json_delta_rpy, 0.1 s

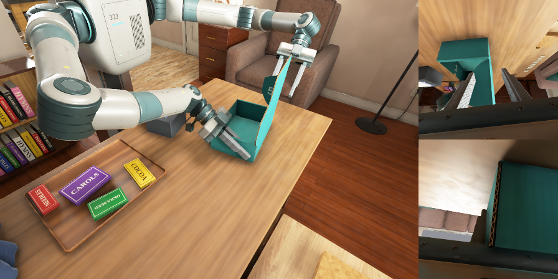R 711 -139 30, 83 4 -56, -5 100 0, 9. L 727 116 147, -2 -71 -70, 100 5 -8, 64. Base. Camera 839 -641 522, -36 67 -66, 87 49 2

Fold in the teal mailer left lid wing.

{"right": {"grip": 0.00}}
